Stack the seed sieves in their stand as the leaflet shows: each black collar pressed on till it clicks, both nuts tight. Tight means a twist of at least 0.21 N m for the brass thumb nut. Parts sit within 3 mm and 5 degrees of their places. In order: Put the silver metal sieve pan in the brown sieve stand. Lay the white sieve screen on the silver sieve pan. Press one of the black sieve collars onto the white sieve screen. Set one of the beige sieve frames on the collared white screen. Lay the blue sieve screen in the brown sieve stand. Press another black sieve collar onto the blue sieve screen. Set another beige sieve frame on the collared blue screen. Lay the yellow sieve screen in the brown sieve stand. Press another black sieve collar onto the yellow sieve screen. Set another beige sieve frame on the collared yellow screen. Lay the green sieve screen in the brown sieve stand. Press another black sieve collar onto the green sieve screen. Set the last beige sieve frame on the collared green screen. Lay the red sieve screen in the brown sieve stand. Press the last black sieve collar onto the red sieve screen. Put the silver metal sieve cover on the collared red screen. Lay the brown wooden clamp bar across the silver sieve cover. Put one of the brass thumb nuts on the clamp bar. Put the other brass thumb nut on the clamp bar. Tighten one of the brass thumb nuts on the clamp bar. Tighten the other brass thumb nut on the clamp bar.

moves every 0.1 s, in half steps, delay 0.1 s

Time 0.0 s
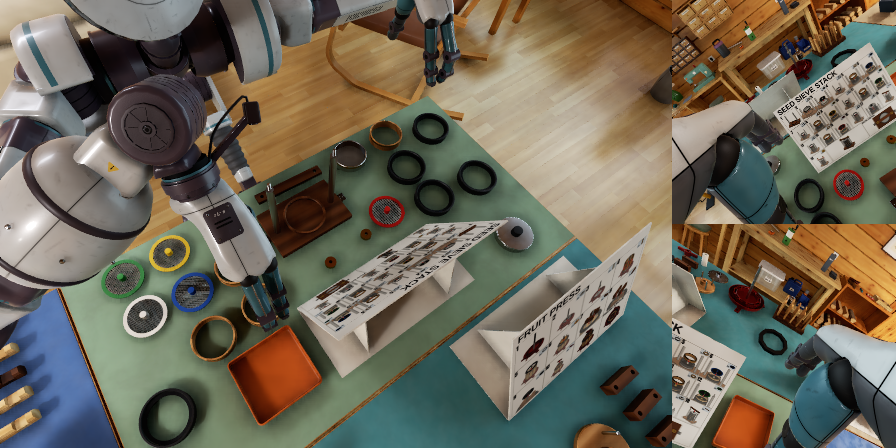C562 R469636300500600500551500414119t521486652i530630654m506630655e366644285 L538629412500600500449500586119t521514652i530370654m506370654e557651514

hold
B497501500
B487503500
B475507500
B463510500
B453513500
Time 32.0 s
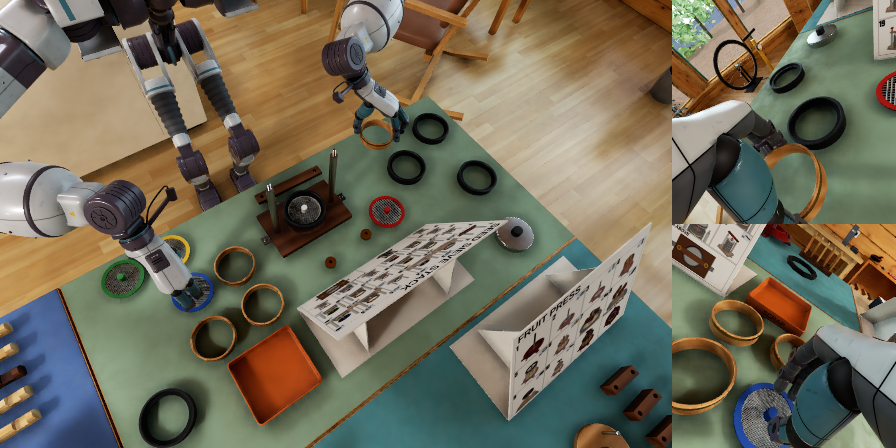C562 R417720322500600500557500418031t521532653i534583654m509583654e287670362 L532718439500600500401500514094t522495654i533380656m509382654e550659549

L410486443500528500500e512512413
L409486446499526502500e509510414
L408488448501524503500
L408488451502524501500
L407488450499526502500
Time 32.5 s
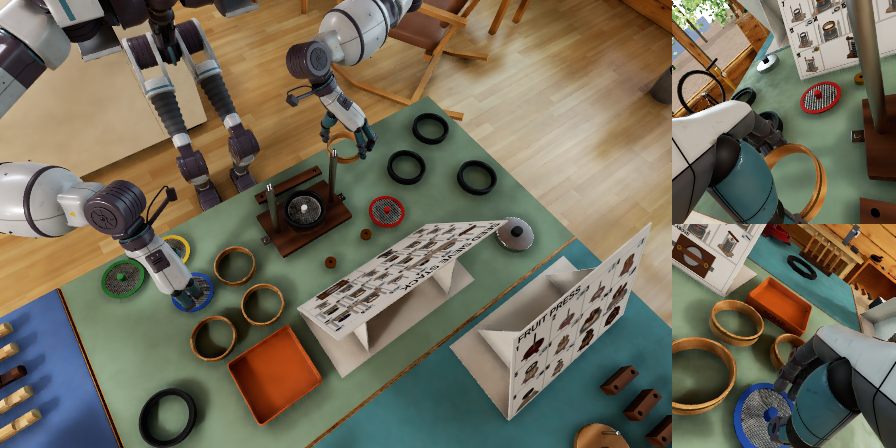C562 R417720322500600500557500418031t521532653i534583654m509583654e287670362 L508715423500600500408500539094t522495654i533380656m509382654e553663525

L408486448499526502500e492508399
L409486445500526500500e491502397
L419484436500530500500t499488501e484502402
L430484424499532502500e483500412
L456484411499532502500e485494432
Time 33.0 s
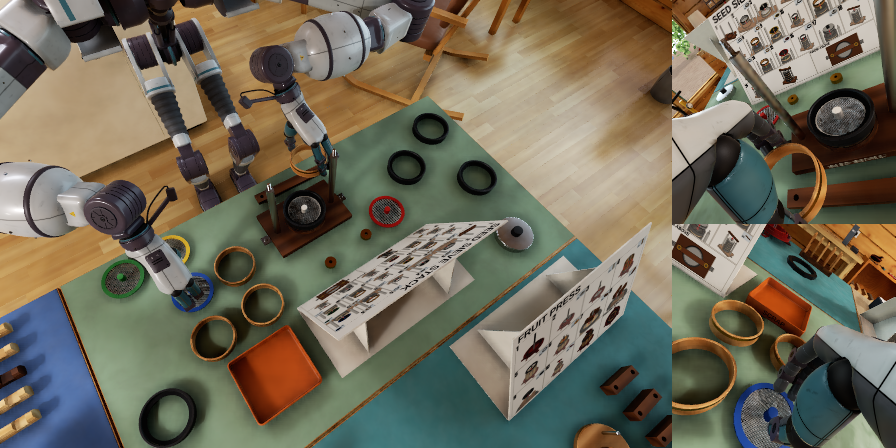C562 R417720322500600500557500418031t521532653i534583654m509583654e287670362 L481710406501600501423500563094t522496654i533380656m509383654e549666492

L484486402499532502500t499487500i500502501m500512500e489492455
L514490398499528502500e494492474
L531498403497522501500e497498485
L540504421496514503500e497502494
L534506443496506503500e500504500
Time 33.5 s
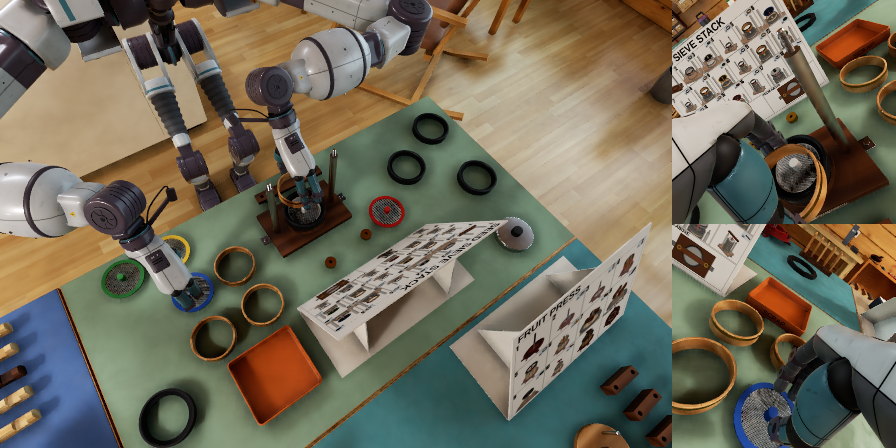C562 R417721322500600500557500418031t521532653i534583654m509583654e287670362 L480708382501600502440499580094t522496654i533380657m509383654e547664483

L521504471
hold
hold
L503500502498500499500
R500502500 L502502501
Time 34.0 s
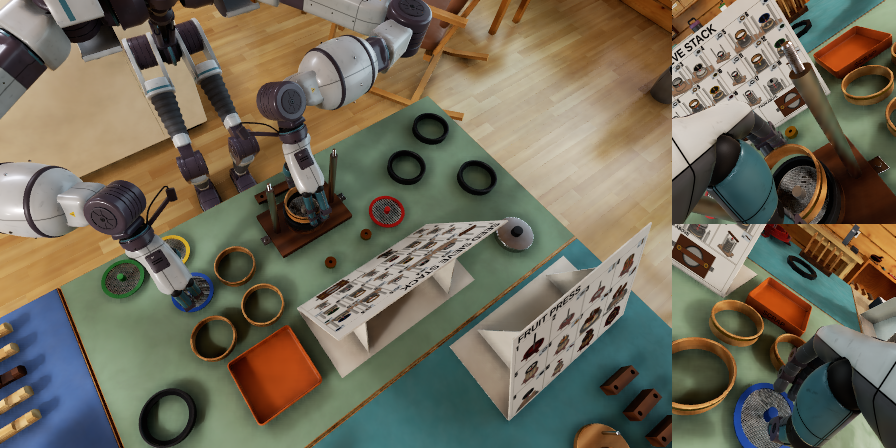C562 R417720322500600500557500418031t521532653i534583654m509583654e287670362 L484709374500600501442499582094t522496654i533380657m509383654e547664482

R501510503 L501506503
R502520505 L501512507
R502530505 L499514506
R499532502t500502500i500499500m500498500 L499516502
R500524500t500505500i500495500m500495500 L500514500
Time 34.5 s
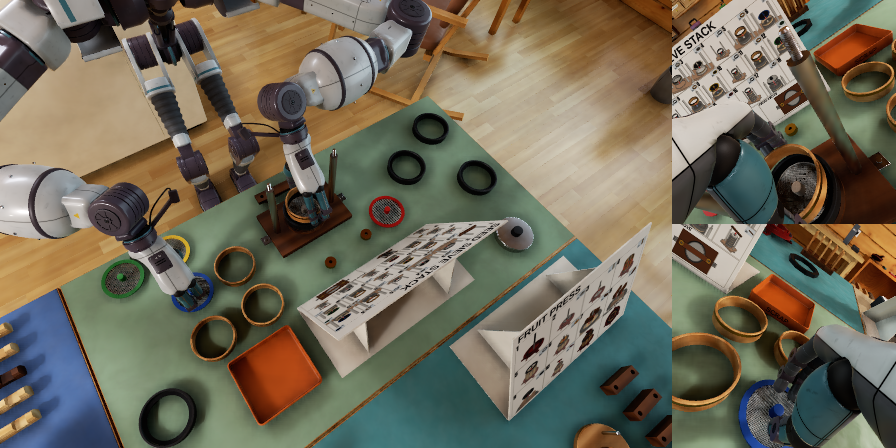C562 R417724322500600500557500418031t521532653i534583654m509583654e287672362 L484711375500600500442500582094t522496654i533380657m509383654e547666483

R501512498t500505500m500495500 L500512500
R500504500t500505500i500495500m500495500 L500512500
Rt500505500i500495500m500495500 L500512500
Rt500505500i500495500m500495500 L500510500
Rt500505500i500495500m500495500 L500510500
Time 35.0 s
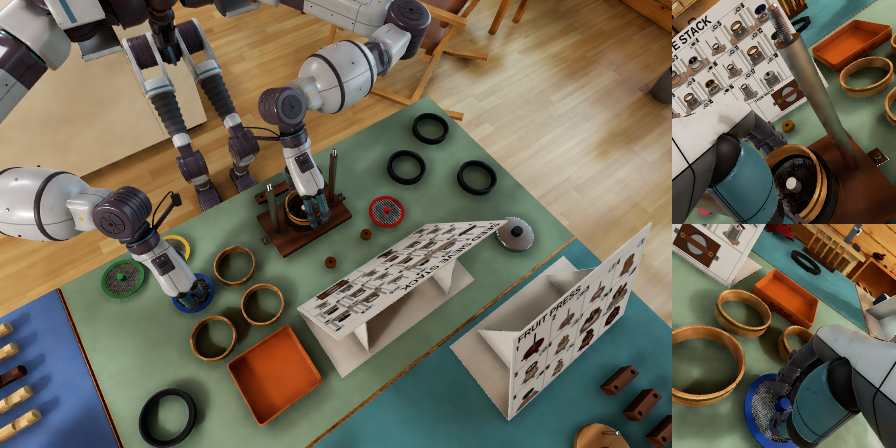C562 R417727323500600501557501418019t521538653i534577655m509577655e287673363 L484714375500600500442500582094t522496654i533380657m509383654e547668483

Rt500506500i500495500m500500499 L503510499
Rt500506500i500495500 L503510499
Rt500506500i500494500
Rt500507499i499500499
Rt500508499i499501499
